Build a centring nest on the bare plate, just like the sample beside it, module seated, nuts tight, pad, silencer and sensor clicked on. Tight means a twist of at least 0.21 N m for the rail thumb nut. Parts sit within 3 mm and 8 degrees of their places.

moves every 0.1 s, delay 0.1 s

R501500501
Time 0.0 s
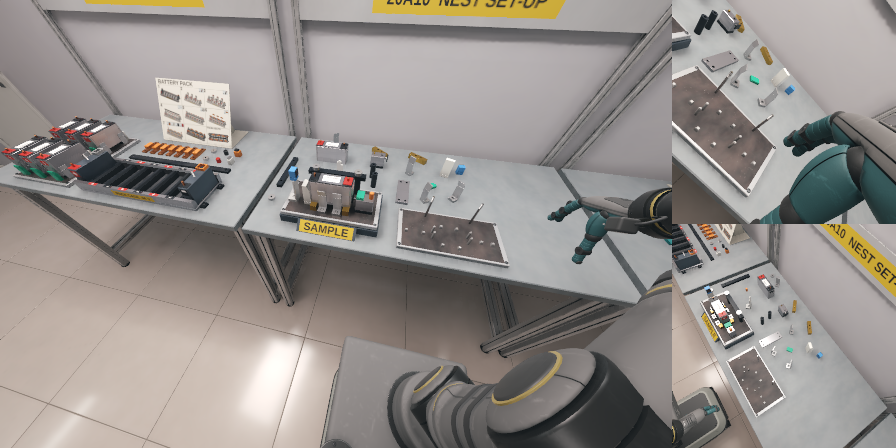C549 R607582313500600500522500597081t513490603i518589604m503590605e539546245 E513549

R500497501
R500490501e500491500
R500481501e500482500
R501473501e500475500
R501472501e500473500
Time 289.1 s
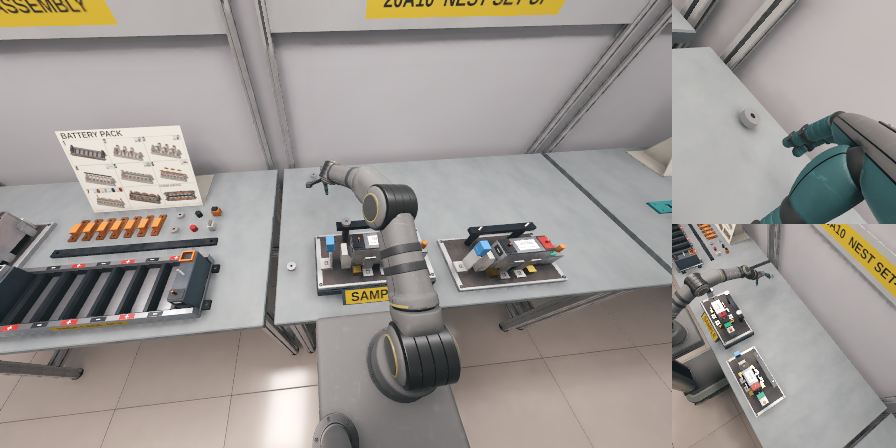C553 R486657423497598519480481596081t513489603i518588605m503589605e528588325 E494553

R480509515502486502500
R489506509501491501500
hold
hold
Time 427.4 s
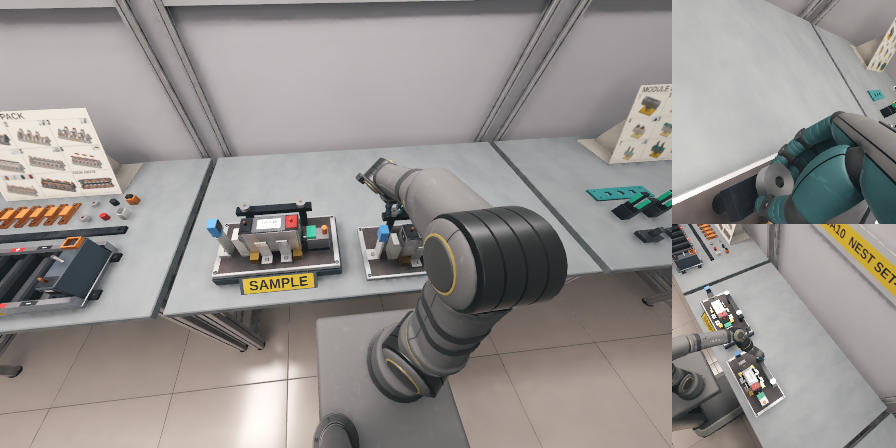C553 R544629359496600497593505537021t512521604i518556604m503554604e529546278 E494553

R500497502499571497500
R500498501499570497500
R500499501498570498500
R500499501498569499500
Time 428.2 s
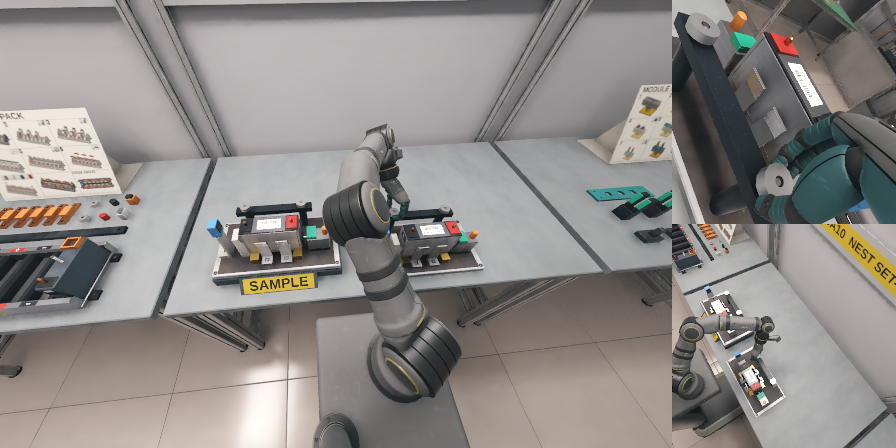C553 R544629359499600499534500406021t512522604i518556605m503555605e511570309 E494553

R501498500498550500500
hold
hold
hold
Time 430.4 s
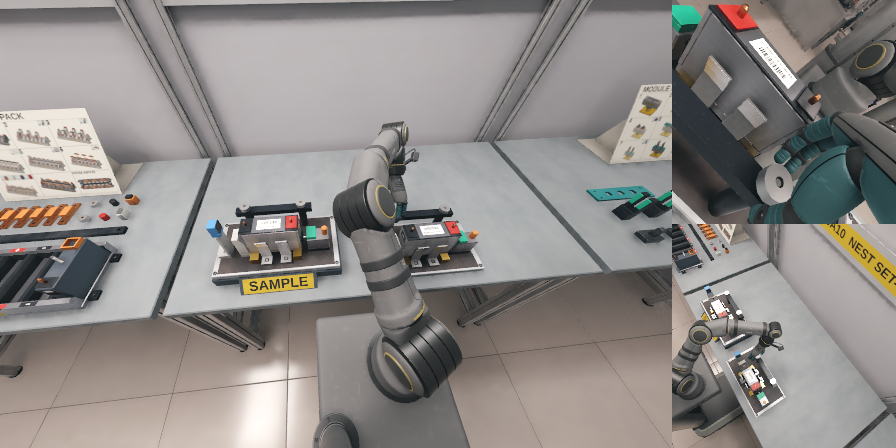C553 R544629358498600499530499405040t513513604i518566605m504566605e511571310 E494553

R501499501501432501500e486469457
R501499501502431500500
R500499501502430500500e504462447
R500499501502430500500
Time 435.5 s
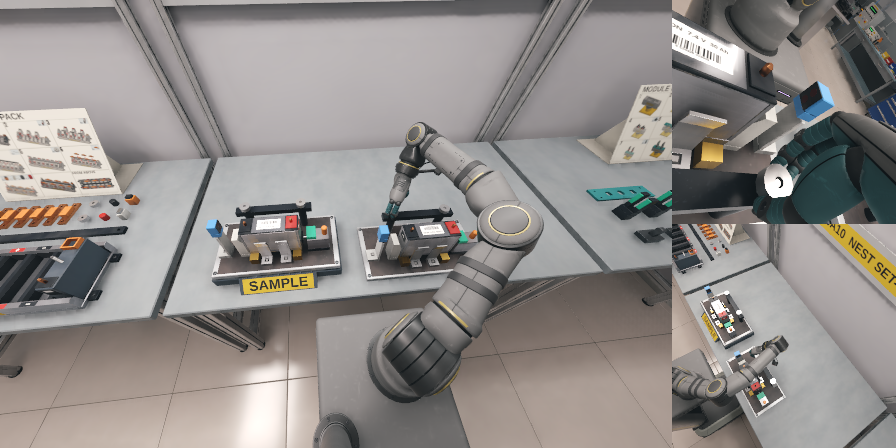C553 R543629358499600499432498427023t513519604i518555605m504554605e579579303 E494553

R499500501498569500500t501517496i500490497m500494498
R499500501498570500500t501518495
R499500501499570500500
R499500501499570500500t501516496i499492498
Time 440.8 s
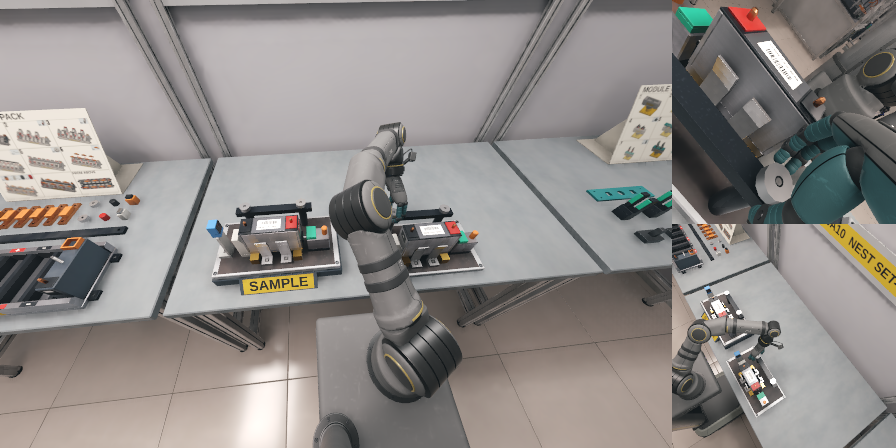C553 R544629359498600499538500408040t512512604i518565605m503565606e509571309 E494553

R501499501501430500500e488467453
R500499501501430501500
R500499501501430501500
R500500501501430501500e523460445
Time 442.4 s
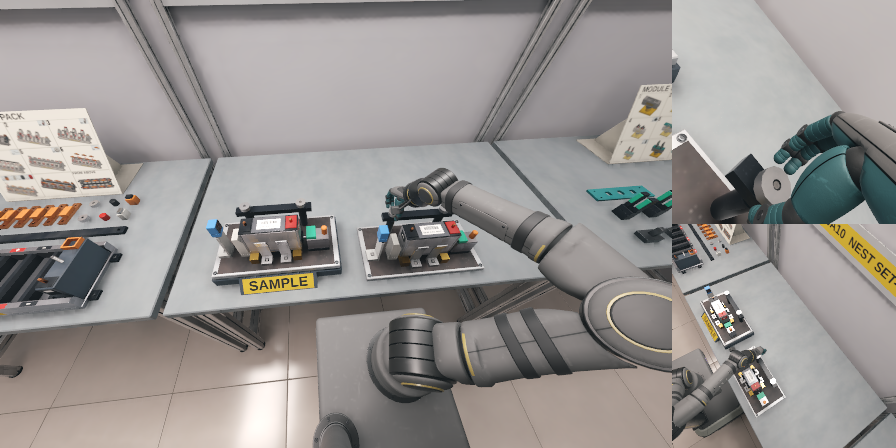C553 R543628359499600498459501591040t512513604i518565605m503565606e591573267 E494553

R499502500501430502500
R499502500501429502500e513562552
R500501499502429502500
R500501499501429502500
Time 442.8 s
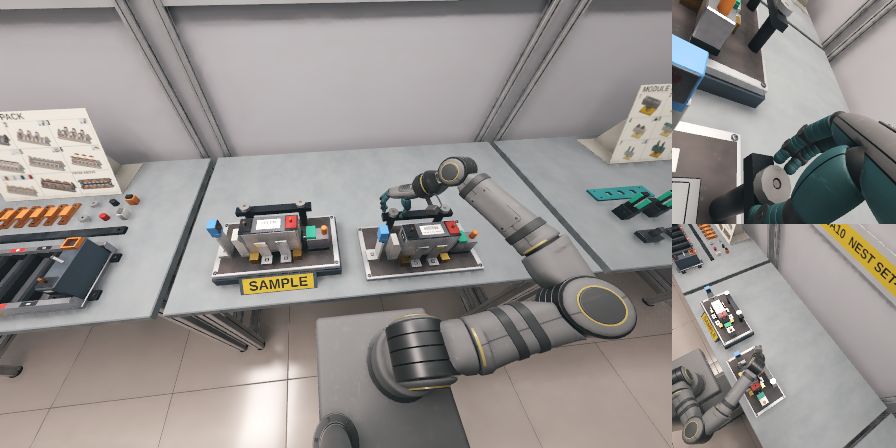C553 R543629359498600498406499534040t513513604i518565605m503565606e598595282 E494553

R500500499501430501500e478519561
R500500500501430501500
R500500500501430501500e465491553
R501499500501430501500e460472544
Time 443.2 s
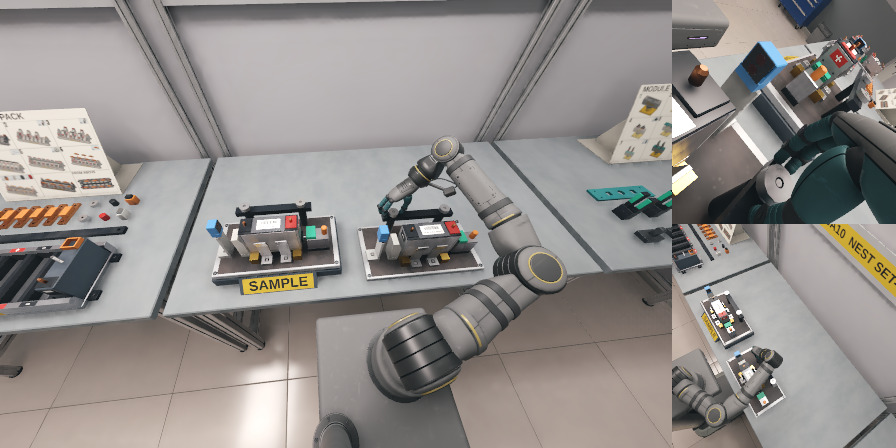C553 R543629358498600498410497456040t513513604i518565605m503565606e590600301 E494553

R501499501502430500500e455458537
R501499501501439501500e456454526
R501498501501459500500
R501496500
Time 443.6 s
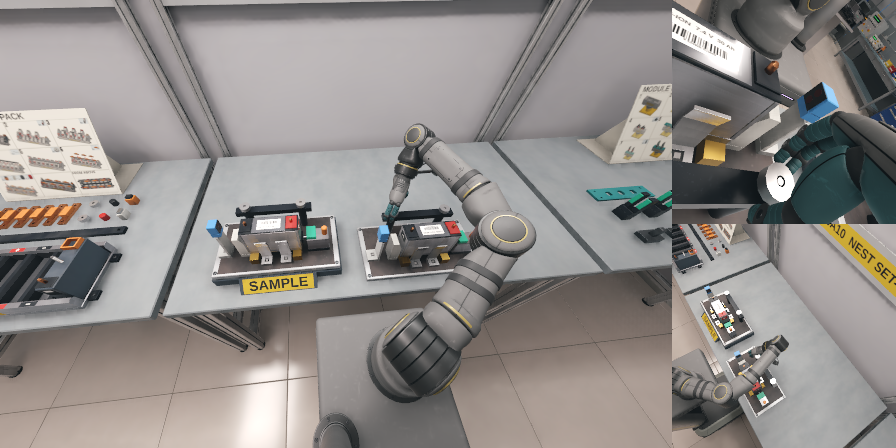C553 R544630358497600498460497409040t513513604i518565605m503565606e577587311 E494553

R501497500
hold
hold
R500499500500500500500t500502500i500499500m500497499
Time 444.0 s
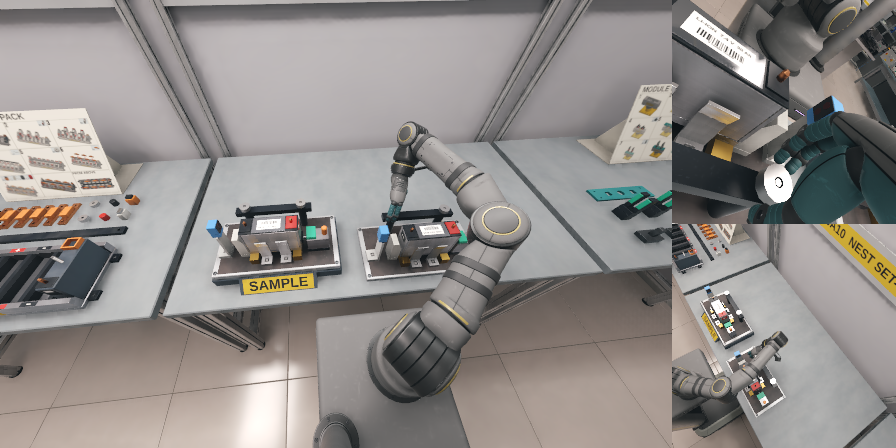C553 R544629358498600498465498406040t513513604i518565605m503565606e576586311 E494553

Rt500505500i500495500m500494499
Rt500505500
Rt500505500i500495500m500495500
Rt500504500i500495500m500496500
Rt500504500i500495500m500496500
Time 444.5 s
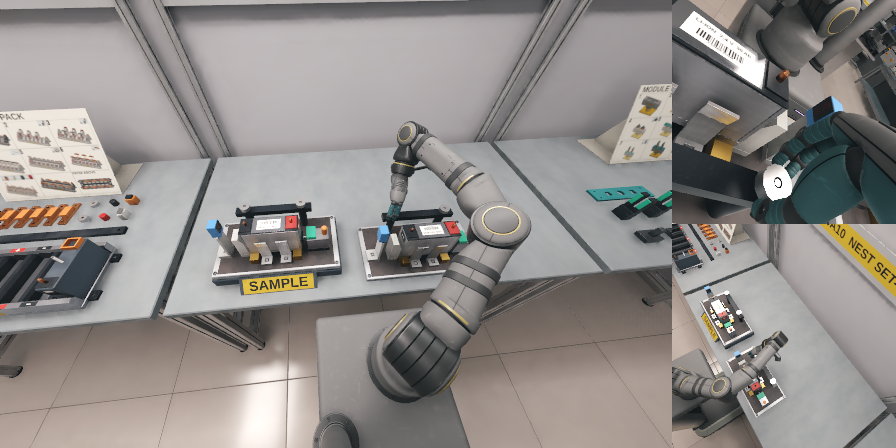C553 R544629358498600498465498406028t513518604i518559605m503558605e576586311 E494553

Rt500504500i500495500m500496500
Rt500499500i499500500m500496500
Rt500502499i500498499m501500500
Rt500509498i500494498m500499499
Rt501515497i500491498m500497499
Rt501513497
Rt501513497m500496499
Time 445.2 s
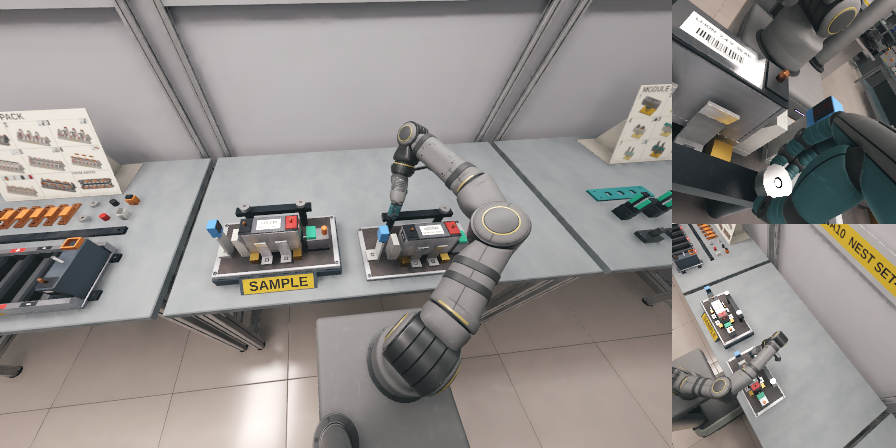C553 R544629358498600498465498406023t513521604i518556605m503556605e576586311 E494553

R500500500500506500500i499491498e499493497
R500501500499515500500
R500501500499532499500t501513497e508486484
R499501500499548499500i500491497
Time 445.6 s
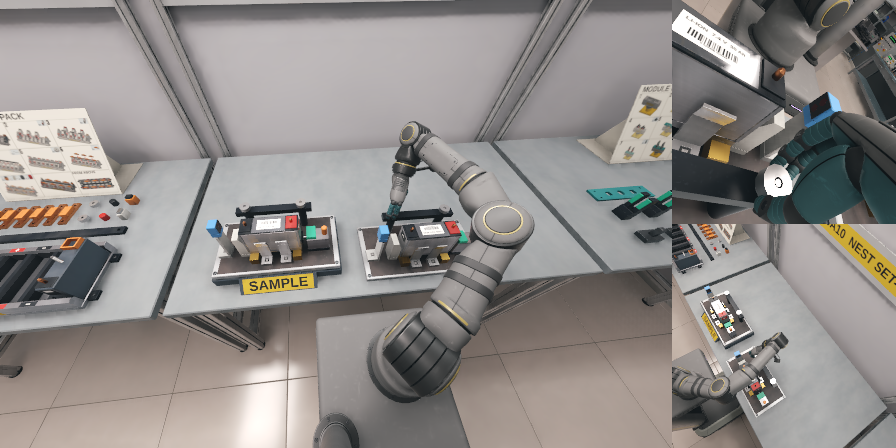C553 R544629358498600498452497412023t512521604i518556605m503556605e576583309 E494553

R499500500499560499500t502516496i500490497m500495498
R499500501499565499500t502518495i500489497
R499500501499567500500
R499500501499568500500t504518495
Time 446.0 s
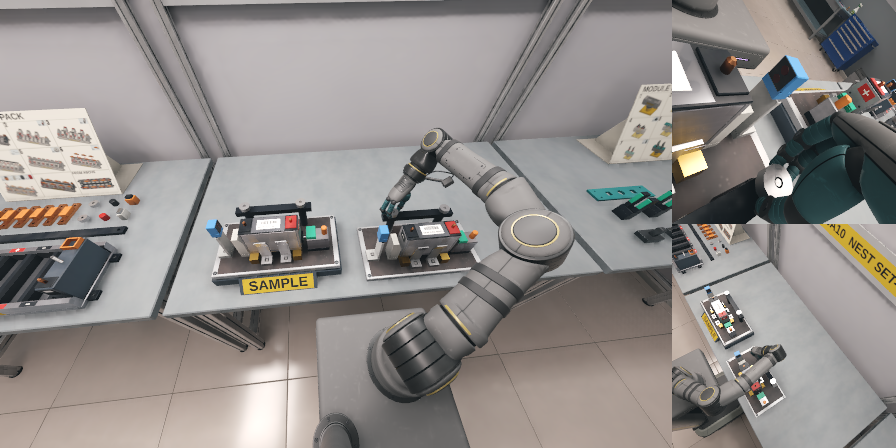C553 R543629359499600499407499464021t511521604i519556605m503554604e583575296 E494553

R499499501499568500500
R499499501498568500500
R499499501499568500500e474458448
R499499501499568500500
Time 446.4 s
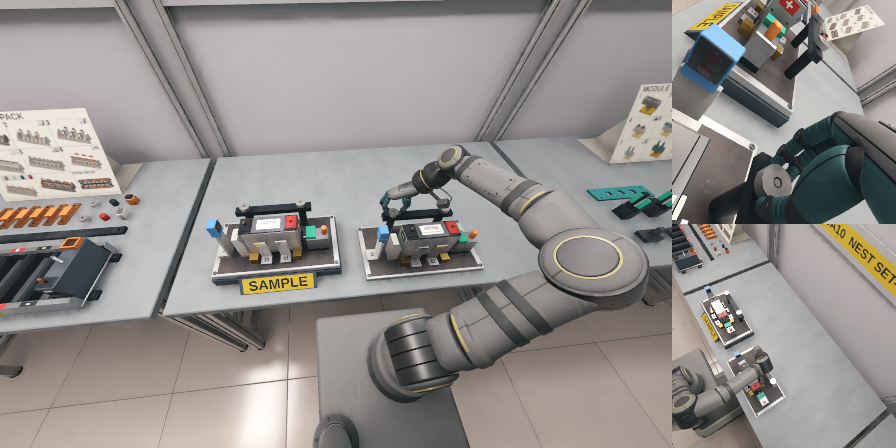C553 R543629359498600498408499540021t511521604i519555605m503554604e580563277 E494553

R499499501499567499500
R499499501499567499500
R499500501499562499500e423465480
R499501501499555499500t506518495m501497499e434477488
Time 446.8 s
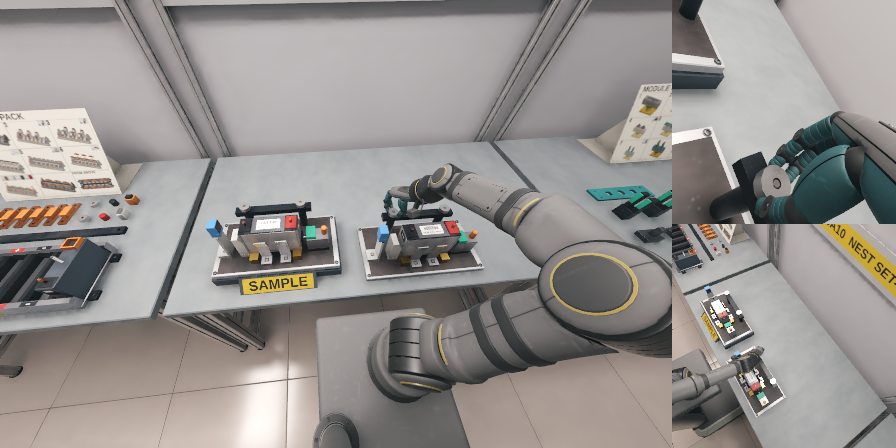C553 R543628359498600498461501592021t511521604i519555605m503554604e559548266 E494553

R499501501499548499500
R499501501499545500500
R499501501499544500500e473496502
R499500501499544499500
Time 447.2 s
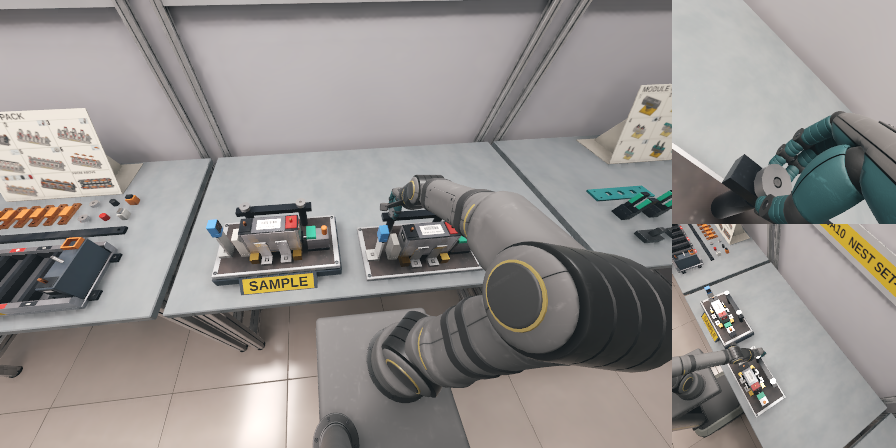C553 R544629359497600498514502599021t512521604i519556605m503554604e544545264 E494553

R499500502499549499500t506517495i498488496
R499500502499556498500
R499500502499563497500
R500500502498566497500e453507538
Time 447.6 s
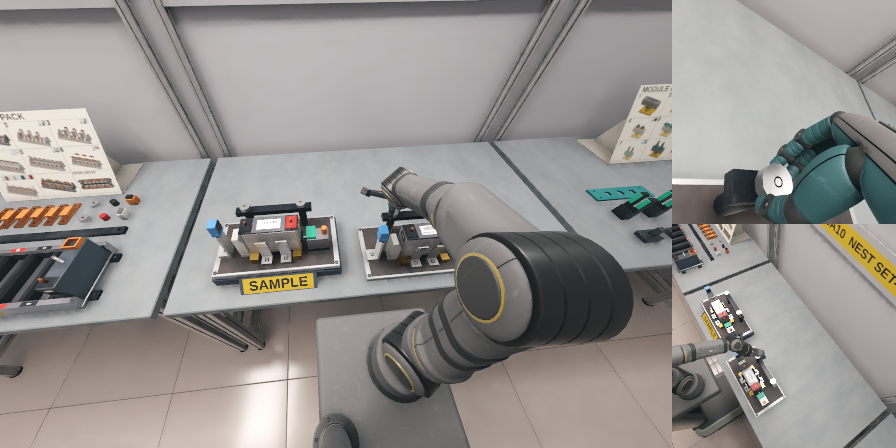C553 R544629359496600498568504573021t512521604i518556605m503554604e538545270 E494553

R500500502498568497500
R499498501499568497500
R498498501499554497500t506518495i499490498e439523534
R498499502500532498500
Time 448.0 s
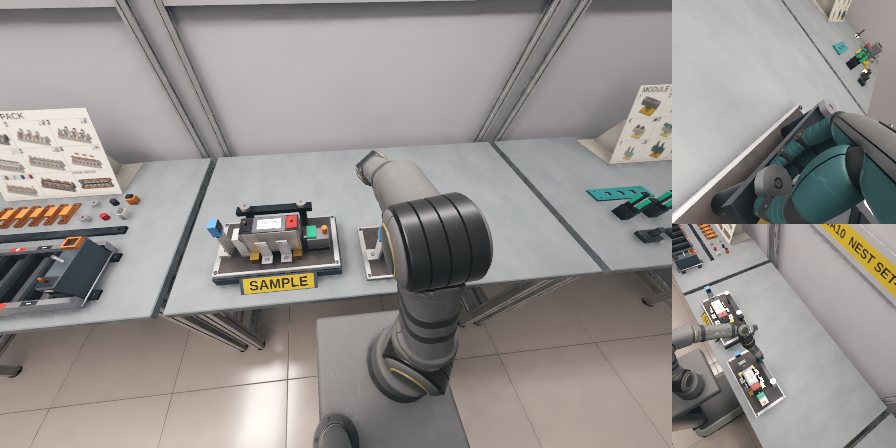C553 R545629359497600498600503508022t512520604i518555605m503554604e520550283 E494553

hold
hold
R499499502
hold
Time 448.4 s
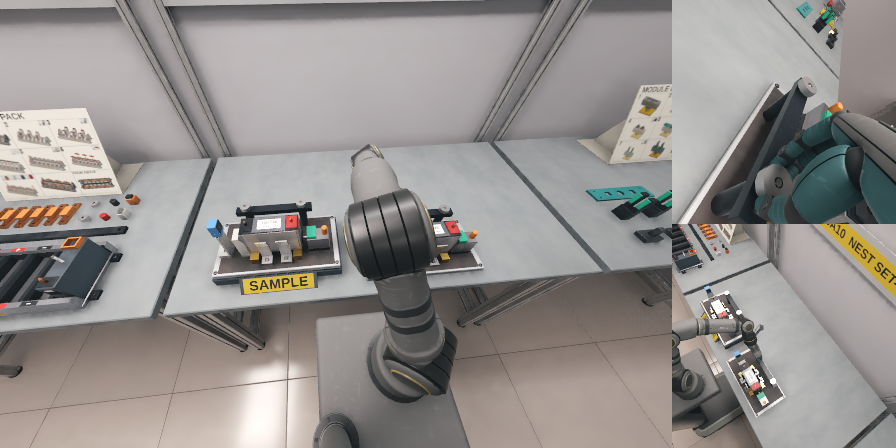C553 R544629359498600499600502496022t512521604i517556605m503554605e515552286 E494553

R499499502499502500500t507523492i499486495m500495498
R499499502499509500500t508528489i499482493m500493497
R499499501499516500500t508529489
R500499501499521500500t508530488i500480492m501491497
R500499501499523500500
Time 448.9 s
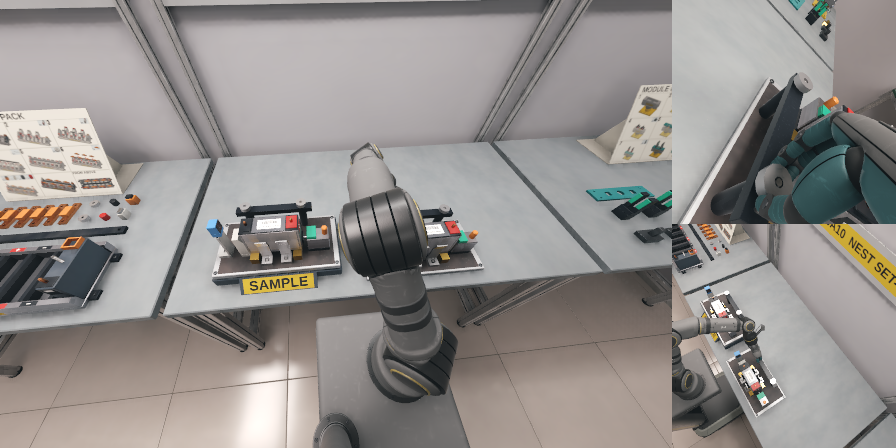C553 R544629359498600499599502485021t512522604i517556605m503554604e512554289 E494553

R500499501499524500500
R500499501499524500500
R500499501499524500500
R500499501499522500500
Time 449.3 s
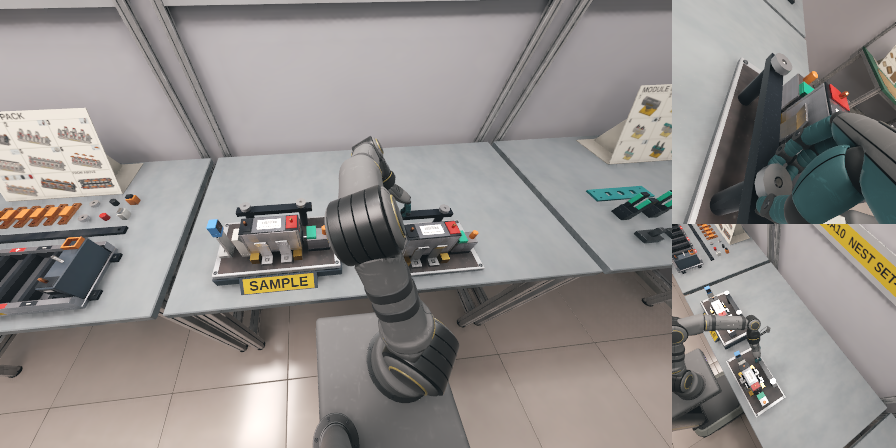C553 R544629359498600499591501459020t510522604i519554605m504554605e509559295 E494553

R500499501499515500500
Rt511530488
hold
Rt513530487
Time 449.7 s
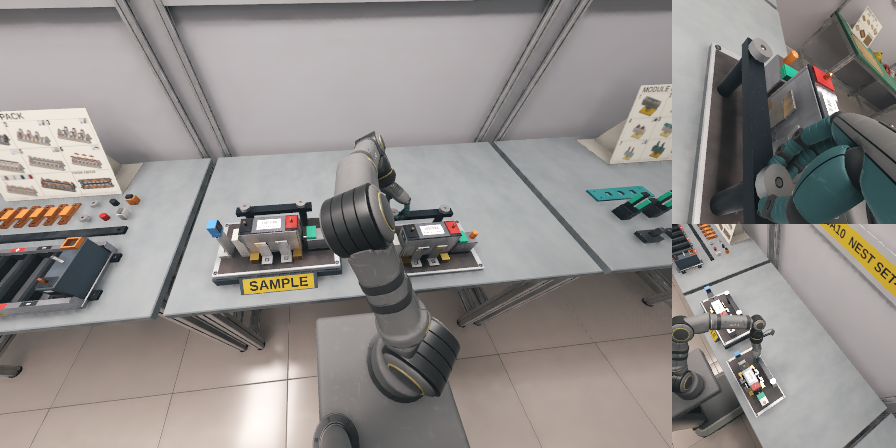C553 R544629359498600498583501445020t509522604i520554605m504554605e508561297 E494553

hold
hold
R500499501500506500500
R500499501500514500500
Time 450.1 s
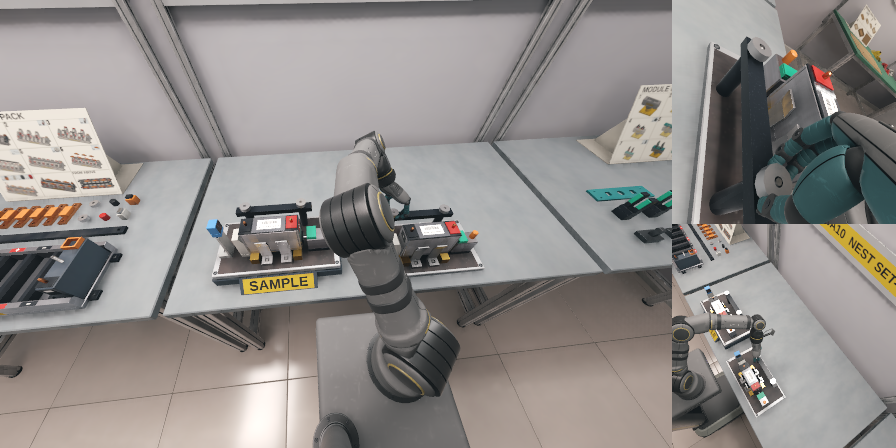C553 R544629359498600498583501445020t510522604i520555605m504554605e508562298 E494553

R500499501499520500500t513530487i497480492m500490496
R501499500499523500500
R501499500499519500500
hold
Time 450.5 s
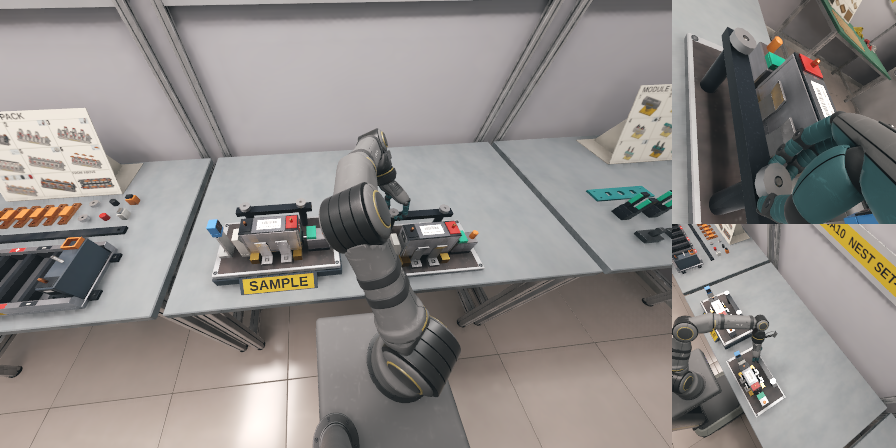C553 R544629359498600498570500429020t510522604i519555605m504554605e508565302 E494553

R500499500500506500500t514530487
hold
hold
hold
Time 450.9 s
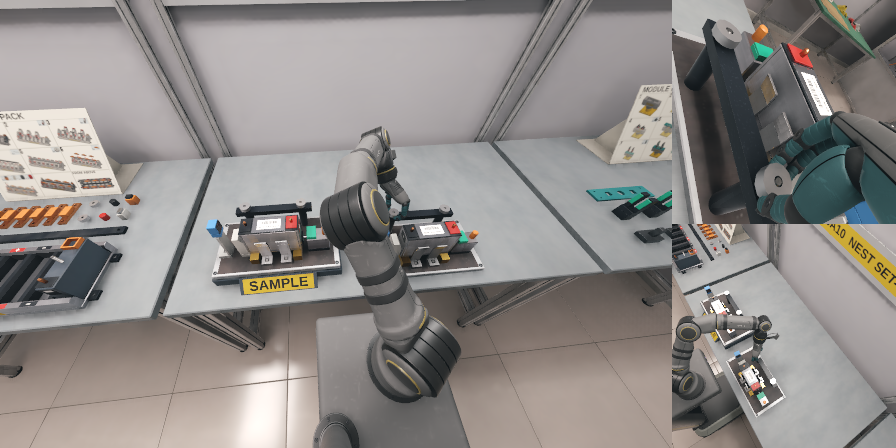C553 R544629359498600498565500424020t511522604i519555605m504554605e508566303 E494553

hold
R501499501500508500500t515530487i498479492
R501499501500515500500
R501500501500515500500
hold
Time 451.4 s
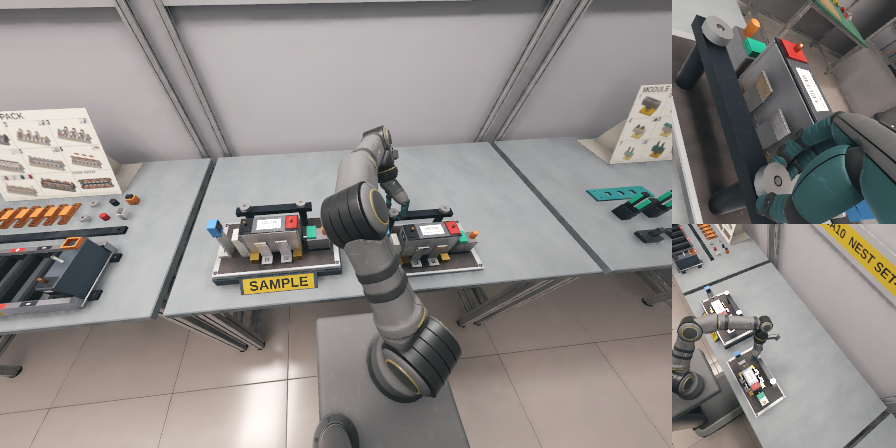C553 R544629359498600498557500418020t511522604i519555605m504554605e508568305 E494553

hold
hold
hold
R502499501500509500500
R502499501500516500500
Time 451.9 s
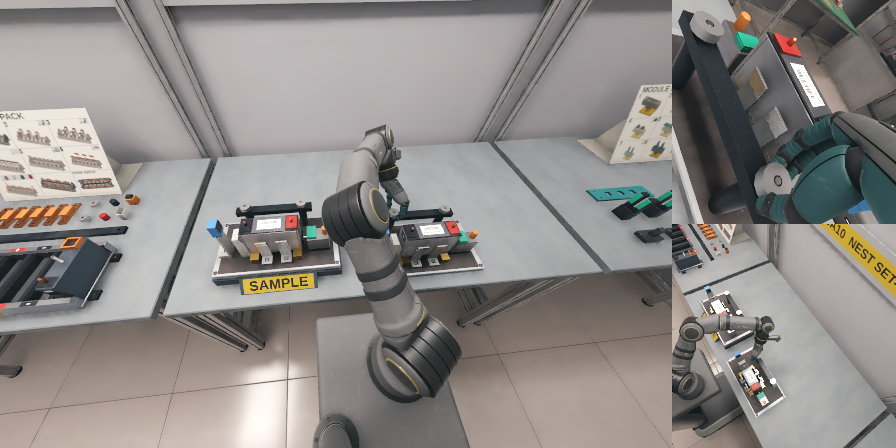C553 R544629359498600498554500416020t511522604i519555605m504554605e508568306 E494553

R502500501499515500500
hold
R502499500500505500500
hold
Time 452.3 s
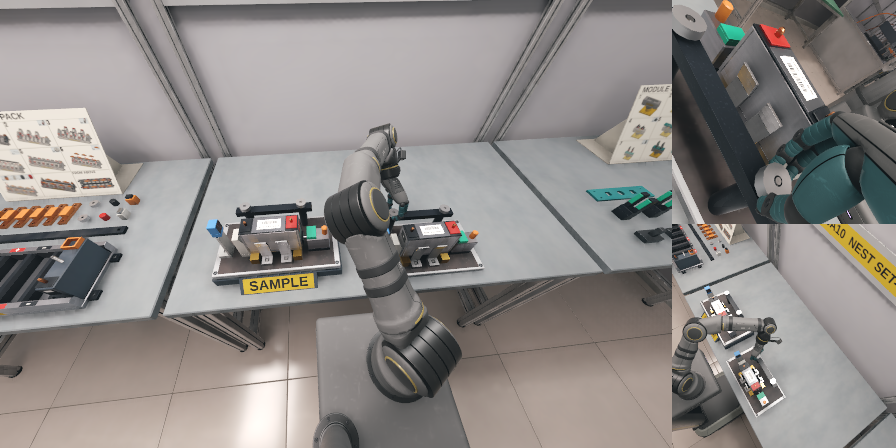C553 R544629359498600498543499410020t511522604i519555605m504554605e509570308 E494553

hold
hold
R502500500500509500500
R502500500500516500500e508504508
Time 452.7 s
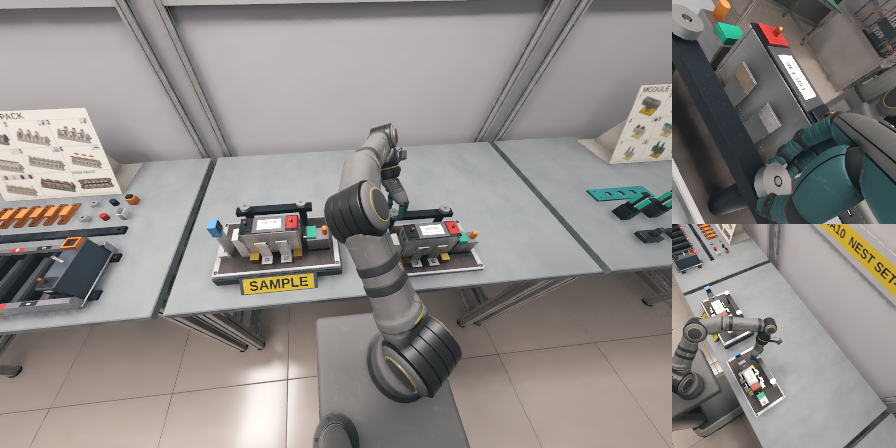C553 R544629359498600498541499409020t511522604i519555605m504554605e509570308 E494553

R502500500500515500500
R502499501500510500500
hold
hold
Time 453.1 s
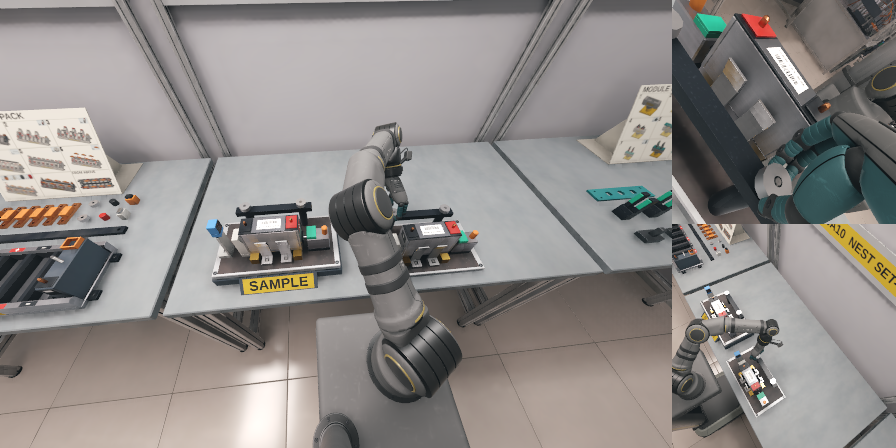C553 R544629359498600498530499404020t509522604i519555605m504554605e511571310 E494553

hold
Rt513524492i498484494m500492497
Rt505508498i499494498m500497499
Rt500499500i500501500m500501500
R501500500t501499500i500502500m500501500
Rt502498500i500502500m500502500
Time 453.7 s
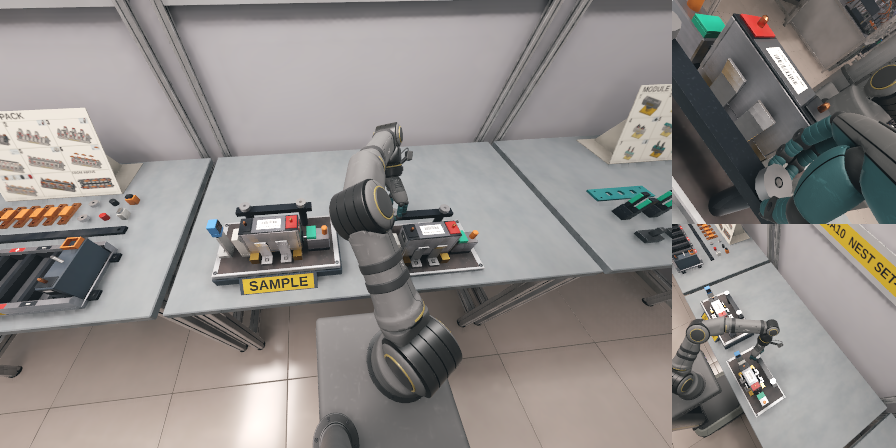C553 R544629359498600498529499404023t507521604i519556605m504556605e511571310 E494553

Rt502498500i500502500m500502500
Rt503495500i500505500m500505500
Rt504490500i499510500m500510500
Rt504491500
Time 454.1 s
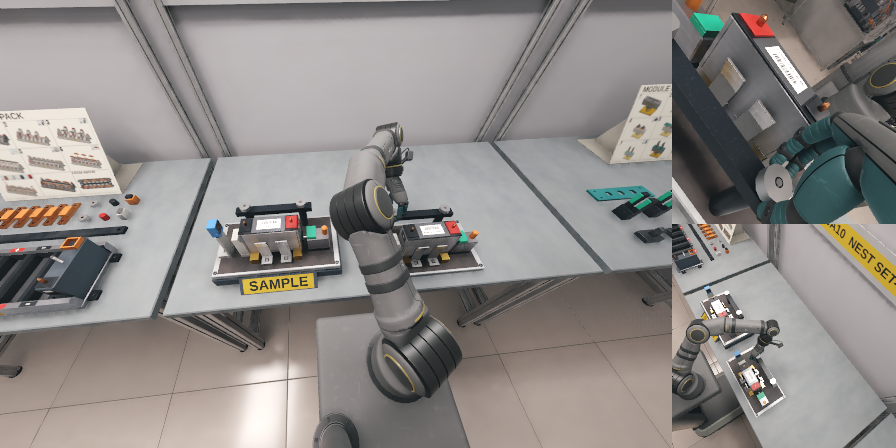C553 R544629359498600499528499404030t509517604i519560605m504560605e511571310 E494553

Rt502495501
Rt501499501
Rt501501500
hold
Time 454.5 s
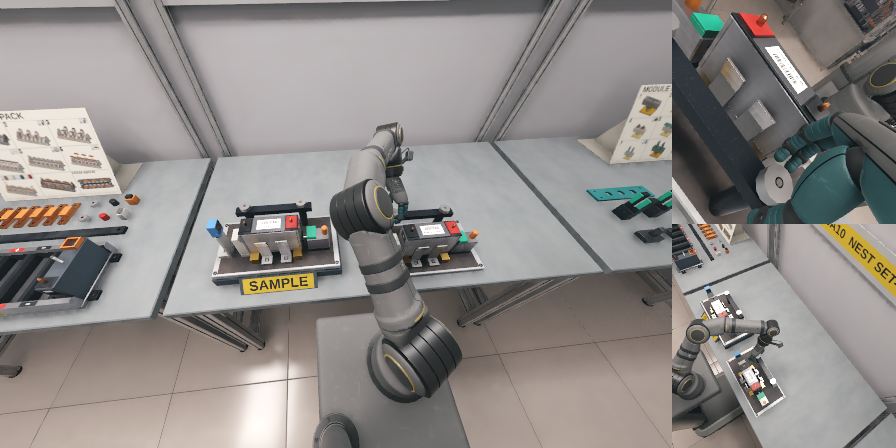C553 R544629358498600499528499404044t513511604i518567605m504567605e511571310 E494553

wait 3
R501500500
hold
hold
R501490500t500495500i500506500m500506500
R501479500t500489500i500511500m500511500
R502467502500496500500t500484500i500516500m500516500
R504463505500492500500t500482499i500516499m500517500
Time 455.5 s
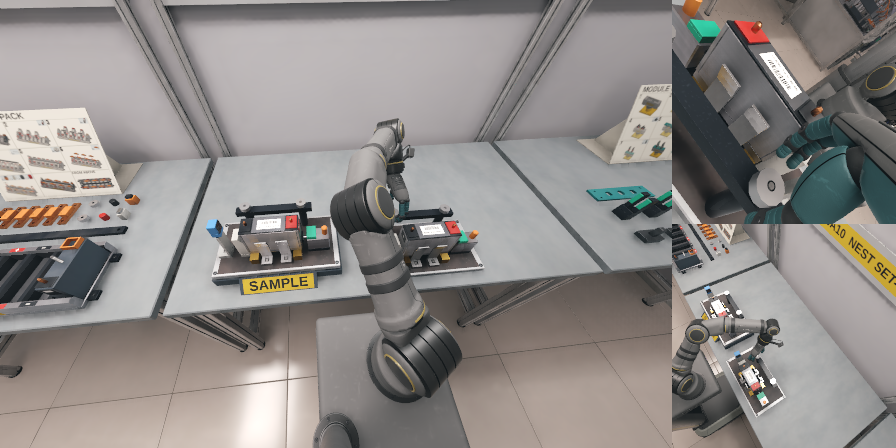C553 R544624359498600499529499404063t513502604i518578606m504577606e512570309 E494553

R506467509500486500500e507494498
R507475512499482500500i499505499e506496500
R508482513499479500500e504498500
R508486514500477500500e499500500
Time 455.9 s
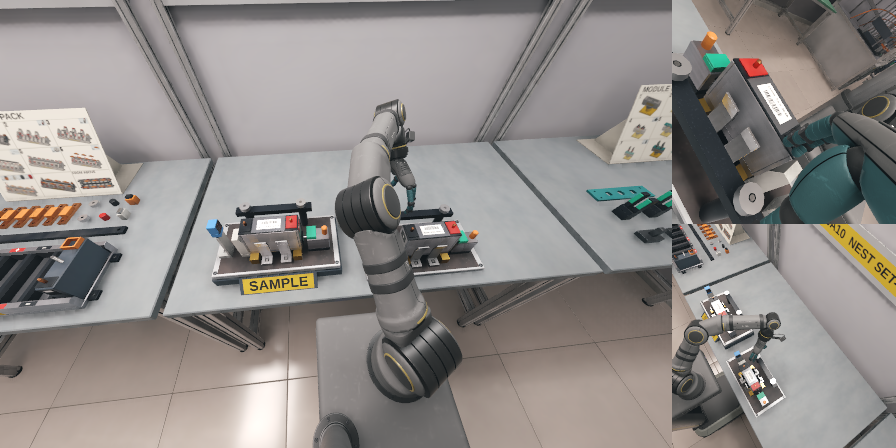C553 R546615362498600498546499411081t513489603i518589604m504589606e514568309 E494553

R509487515500476500500e496503500
R509487515500476500500
R509487515500477499500
R509487515500477500500
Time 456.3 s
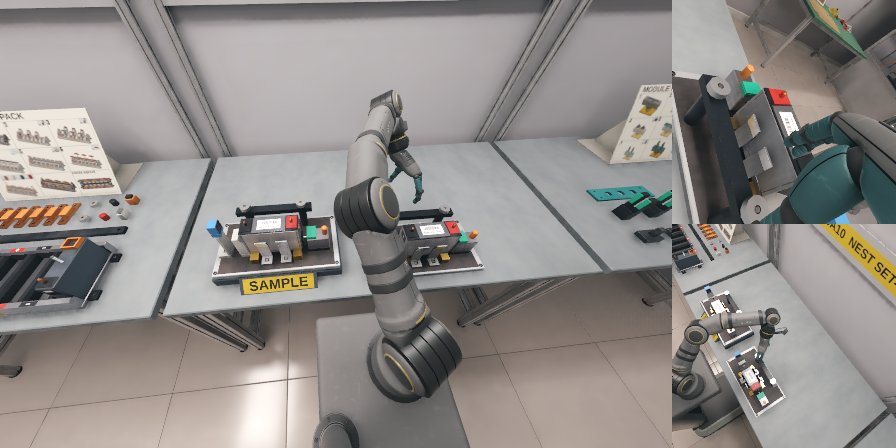C553 R549610367499600497568499427081t513489603i517589604m504589606e513569309 E494553

R509487514500477500500
R509487514500476500500
R508487514501476500500
R508486514501477500500
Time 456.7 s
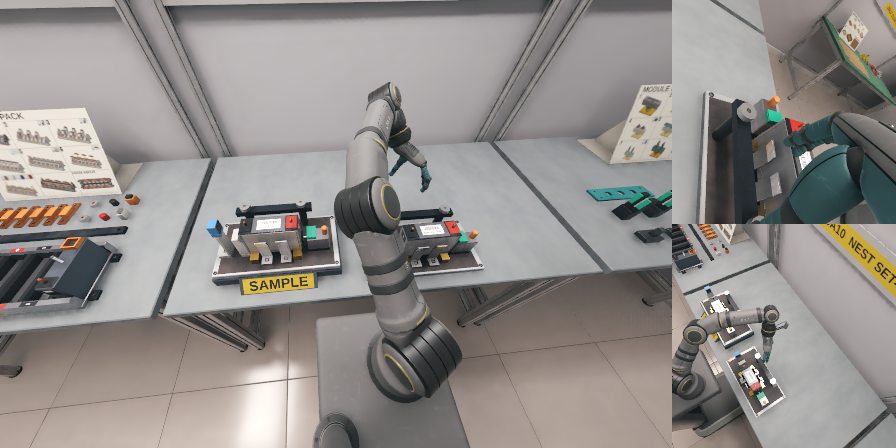C553 R552606371499600497585499447081t513489603i517589604m504589606e513567308 E494553

R508487514500478500500
R508488513500480500500
R507491511500483500500
R506493509501487500500
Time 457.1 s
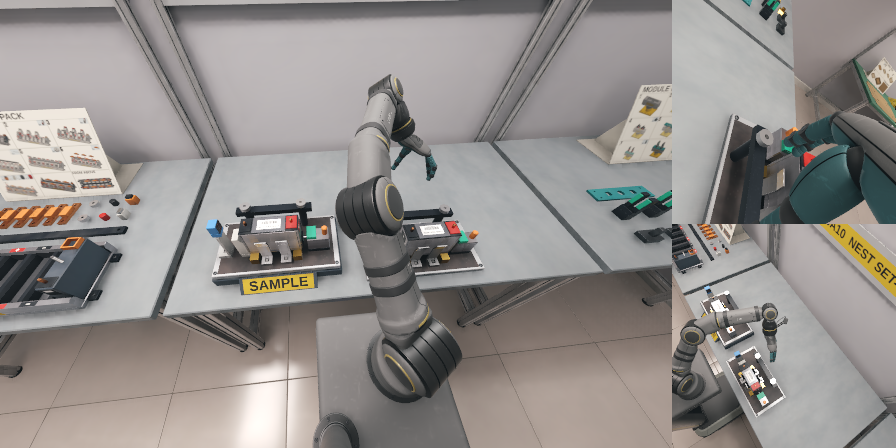C553 R554602376500600497595499469081t513489603i517589604m504589606e514565306 E494553

R503496506500491499500
hold
R501499501
hold
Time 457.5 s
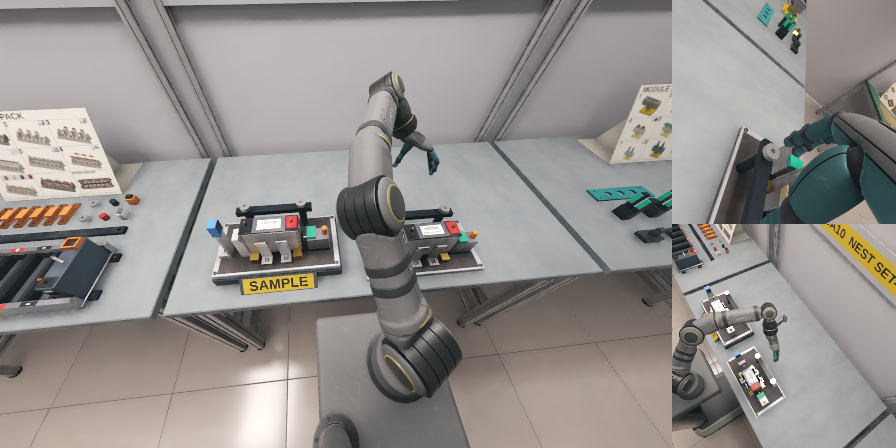C553 R555601377501600497597498476081t513489603i517589604m504589606e514565306 E494553

hold
hold
hold
hold
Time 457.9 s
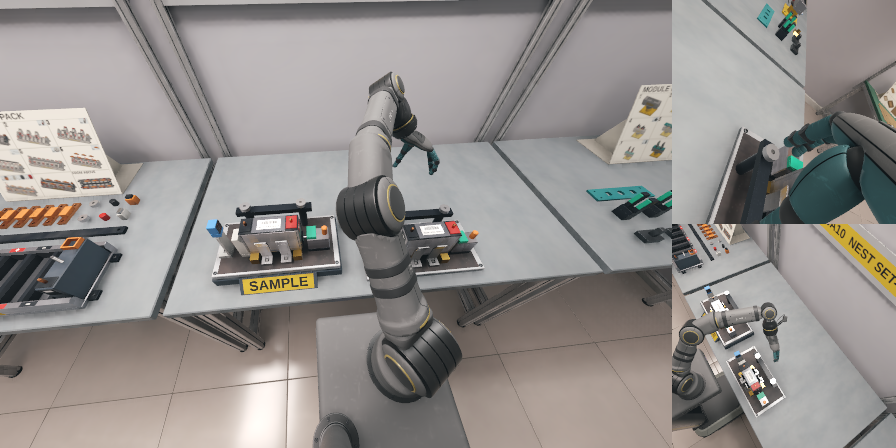C553 R555601377501600497597498476081t513489603i517589604m504589606e514565306 E494553

hold
hold
hold
hold
